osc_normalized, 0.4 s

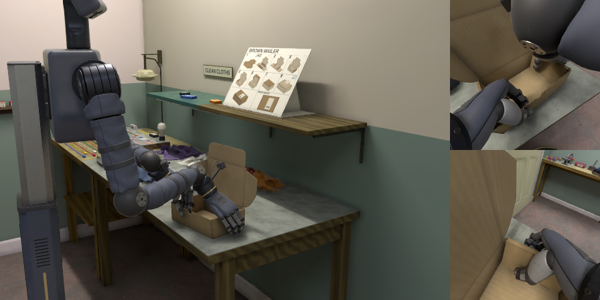R 503 -164 26, 35 21 -91, 35 -93 -8, 46, tips 16 17 124, 21 77 125, 4 79 125, -12 76 121, -28 78 109. L 363 -56 47, -6 -40 -91, -100 -2 7, 0, tips 17 -39 124, 19 -52 124, 5 -50 124, -12 -46 121, -28 -50 110. Base. Camera -127 -1492 651, 40 89 -24, 91 -41 0

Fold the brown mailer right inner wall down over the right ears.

[0.013, 0.000, -0.028, -0.075, -0.019, -0.012, 0.43, 0.007, 0.041, -0.011, 0.000, -0.030, -0.007, 0.000, -0.023, -0.006, 0.001, -0.015, 0.004, 0.000, -0.016, 0.000, 0.000, 0.000, 0.000, 0.000, 0.000, 0.000, 1.00, 0.000, 0.000, 0.000, 0.000, 0.000, 0.000, 0.000, 0.000, 0.000, 0.000, 0.000, 0.000, 0.000, 0.000, 0.000, 0.000, 0.000, 0.000]
